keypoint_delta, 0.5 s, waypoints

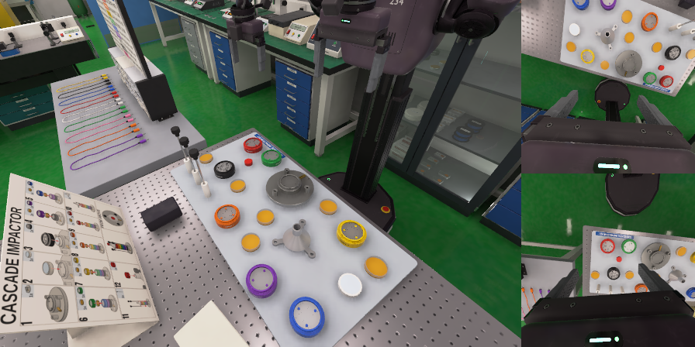R -62 303 821, 0 100 0, 72 0 -70, 110. L 154 229 503, 0 100 0, -72 0 70, 110. Base. Camera 652, -5 70 71, 100 7 0

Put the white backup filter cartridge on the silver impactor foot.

R501499501500501499500501499 L501499501500499499500499499 B602526431
